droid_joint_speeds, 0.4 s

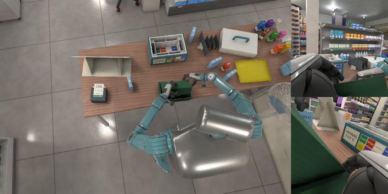R joints 39 28 -53 62 91 -40 -27, 503 -121 827, -20 41 -89, 83 55 7, 59, tips 15 10 124, 21 84 126, 4 84 125. L joints 12 28 -41 107 31 -23 46, 432 8 950, 11 -78 -62, -95 9 -28, 39, tips 19 -21 124, 21 -74 125, 4 -75 124. Torso joints 403. Base. Camera 4 325 2278, 29 -6 -96, -18 -98 0

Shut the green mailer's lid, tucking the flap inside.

[0.00, 0.00, 0.00, 0.00, 0.00, 0.00, 0.00, 0.38, 0.000, 0.000, 0.000, 0.000, 0.000, 0.000, 0.000, 0.000, 0.000, -0.22, -0.02, -0.08, -0.24, -0.25, 0.79, -0.26, 0.62, 0.000, 0.000, 0.000, 0.000, 0.000, 0.000, 0.000, 0.000, 0.000, 0.000, 0.000, 0.000, 0.000]
